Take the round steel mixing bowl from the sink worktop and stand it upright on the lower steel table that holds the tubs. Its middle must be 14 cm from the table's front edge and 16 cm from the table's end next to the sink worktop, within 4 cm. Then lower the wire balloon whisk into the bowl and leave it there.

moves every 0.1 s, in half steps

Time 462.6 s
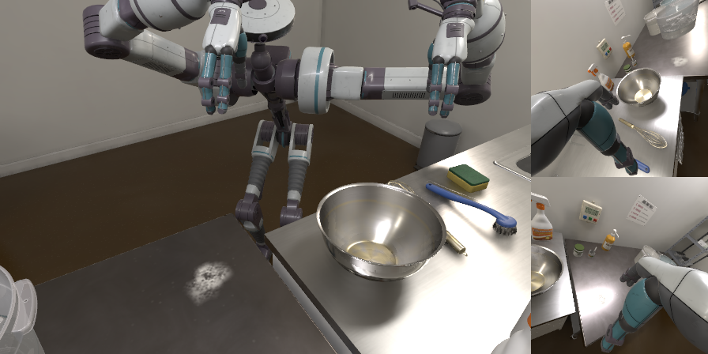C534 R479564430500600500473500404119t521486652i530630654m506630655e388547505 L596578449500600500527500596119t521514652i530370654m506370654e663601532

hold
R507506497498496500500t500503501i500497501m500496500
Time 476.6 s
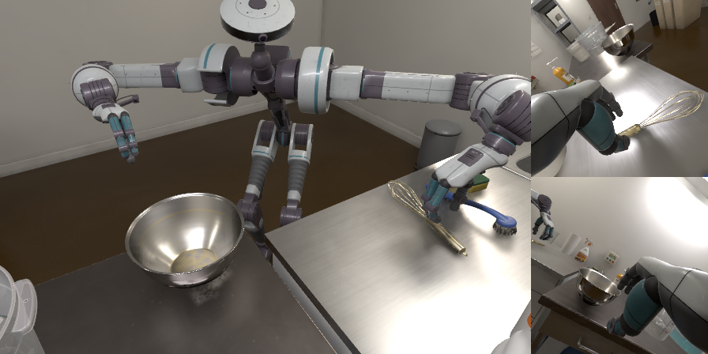C534 R404614456531578446539437432069t521513653i530603655m506603654e326606603 L600634413500600501592500538045t522475653i530409655m506409654e660604521

L503564494498502500500t500496500i500504500m500503500
L502554498t500495500i500505500m500505500
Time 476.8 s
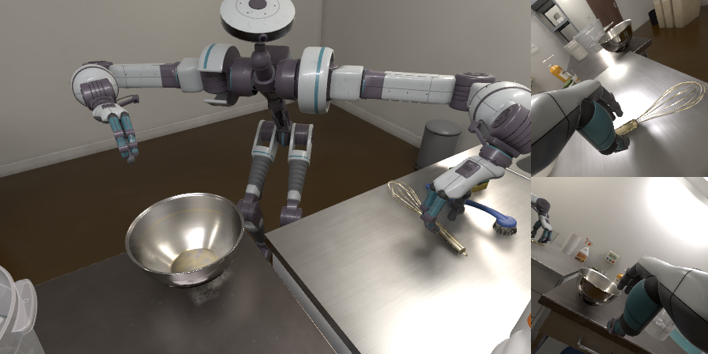C534 R404614456531578446539437432069t521513653i530603655m506603654e326606603 L601641412500600500593500538042t522473653i530411655m506410654e660605522

L502542500t500495500
L500534500t500498500m500501500
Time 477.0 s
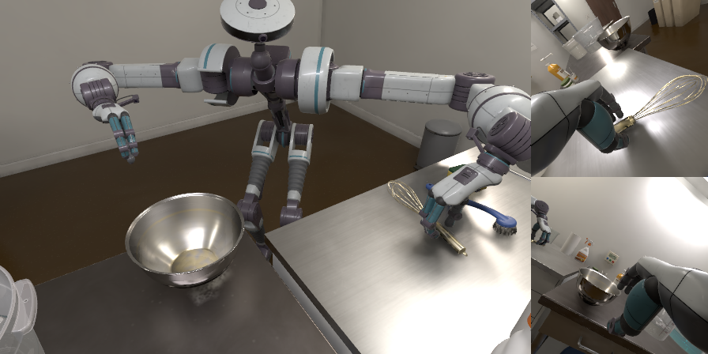C534 R404614456531578446539437432069t521513653i530603655m506603654e326606603 L601645412500600500593500538036t522470653i530414655m506414654e660605523

L500524500t500493499i500505499m500502500
Lt499500500i500501500m499500500
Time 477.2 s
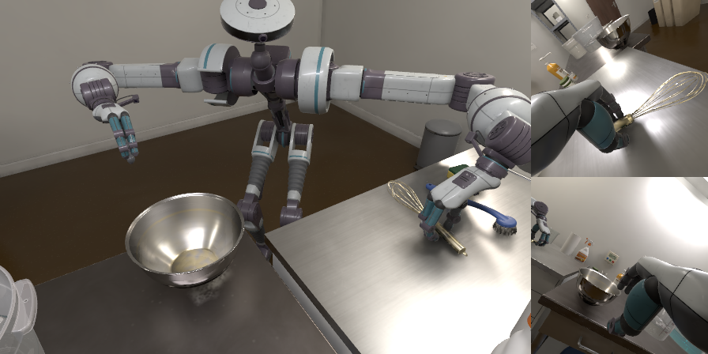C534 R404614456531578446539437432069t521513653i530603655m506603654e326606603 L601647412500600500593500538033t522469653i530416654m506414654e660605523

L500506500t500496499i500503499m500502499
Lt500495499i500503499m500502499
Lt500496500i500502500m500502500
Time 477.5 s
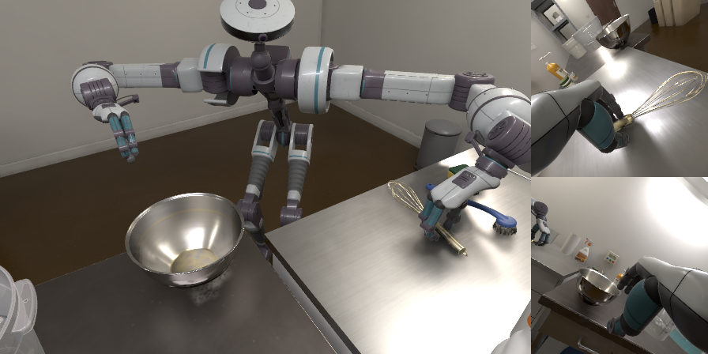C534 R404614456531578446539437432069t521513653i530603655m506603654e326606603 L601647412500600500593500538031t521468653i530418654m506415654e660605523

Lt501491498i500505499m500503500
Lt502482496i500510498m500505499
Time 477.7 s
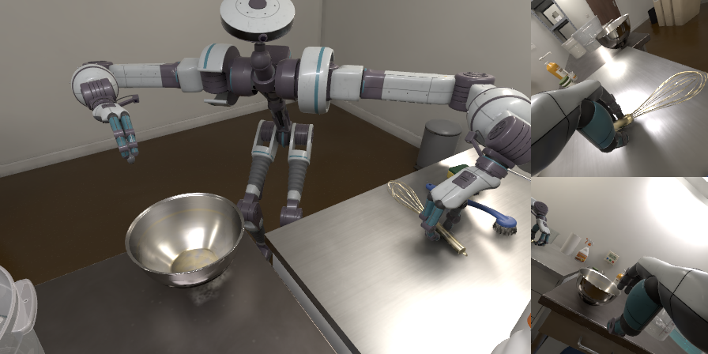C534 R404614456531578446539437432069t521513653i530603655m506603654e326606603 L601647412501600500593500538028t522466653i530419654m506416654e660605523

Lt502475493i500515496m500508498
Lm500507498
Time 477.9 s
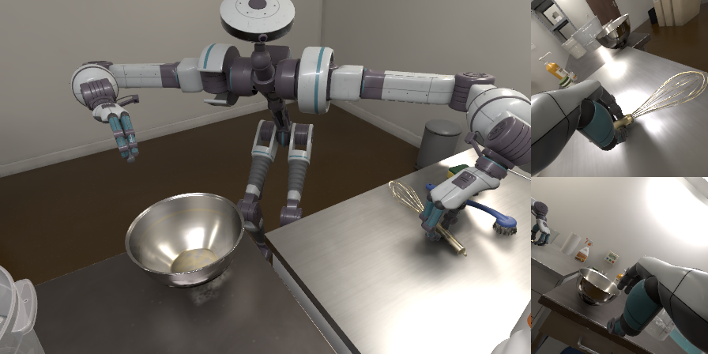C534 R404614456531578446539437432069t521513653i530603655m506603654e326606603 L601647412500600500593500538016t522458651i530423653m506420653e660605523

L498488500t502482494i500514496m500507498
L494464499
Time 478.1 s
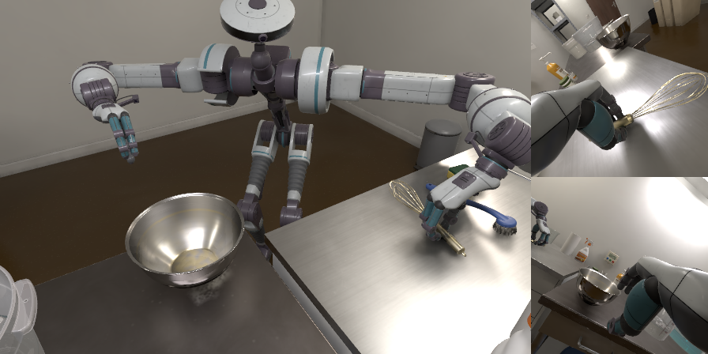C534 R404614456531578446539437432069t521513653i530603655m506603654e326606603 L601646412500600500593500538015t522457651i530423653m506421653e660605523

L479436495498500502500t502481493i499515495m501507498
L459420492496498501500
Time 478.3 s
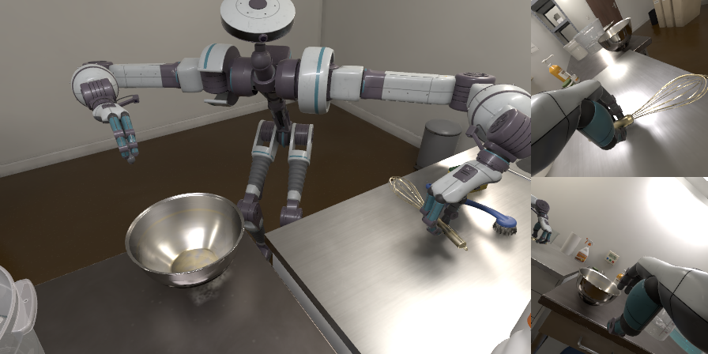C534 R404614456531578446539437432069t521513653i530603655m506603654e326606603 L599640411499600499593501538015t522458651i530424653m506421653e660605522

L437418489494496501500
L421428484493494503500
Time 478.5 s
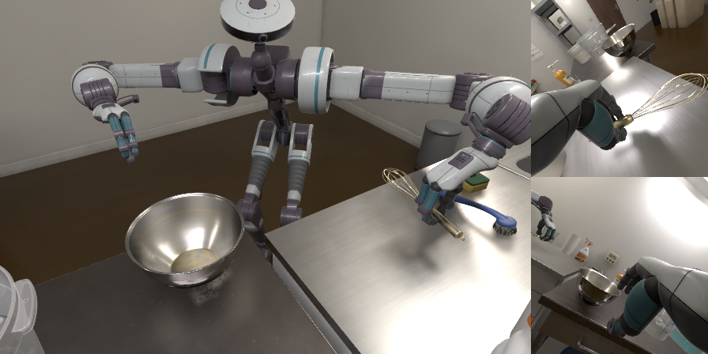C534 R404614456531578446539437432069t521513653i530603655m506603654e326606603 L593632410499600497592502539014t522458651i529424653m506421653e659603519

L410442481491494505500
L406454480489494506500
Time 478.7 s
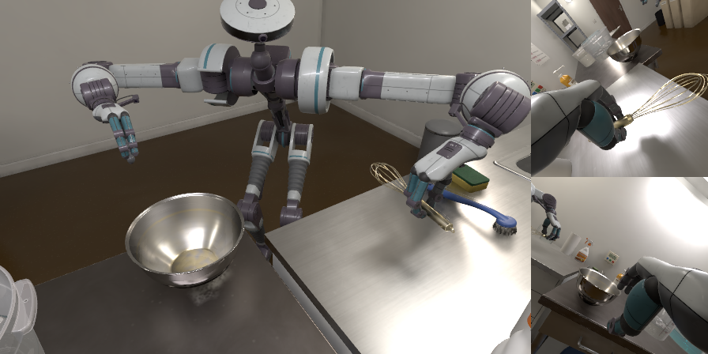C534 R404614456531578446539437432069t521513653i530603655m506603654e326606603 L584625408498600494591504541014t522458651i529424653m506421653e657602515

L402462479487494506500
L400466479487494506500
